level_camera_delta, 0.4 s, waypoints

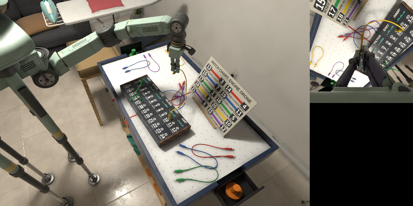R 112 667 765, 4 100 1, -45 3 -89, 5. Base. Camera 1660, 0 78 63, 100 0 0

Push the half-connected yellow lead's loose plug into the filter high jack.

R510612511500516503499
